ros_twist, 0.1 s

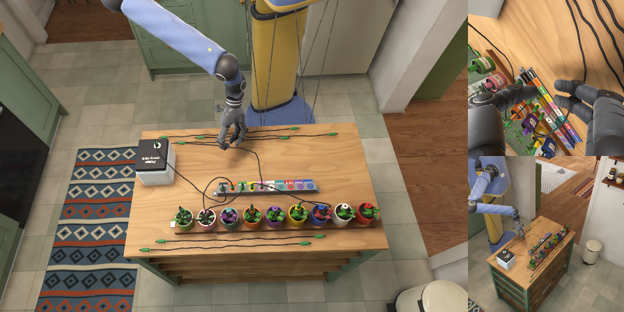R 593 -580 1002, 39 -27 -88, -42 80 -43, 25, tips 0 -25 158, 15 23 160, -15 24 161. Base. Camera 1235 -768 2071, -48 15 -87, 37 93 -4

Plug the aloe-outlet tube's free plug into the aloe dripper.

twist: {linear: {x: -0.124, y: -0.142, z: -0.013}, angular: {x: 0.57, y: -0.02, z: -1.25}}
gripper: {position: 0.025}
thumb: {thumb_x: 0.000, thumb_y: 0.000, thumb_z: 0.000}
index: {index_x: 0.000, index_y: 0.000, index_z: 0.000}
middle: {middle_x: 0.000, middle_y: 0.000, middle_z: 0.000}
cmd_vel: {linear: {x: 0.000, y: 0.000}, angular: {z: 0.00}}
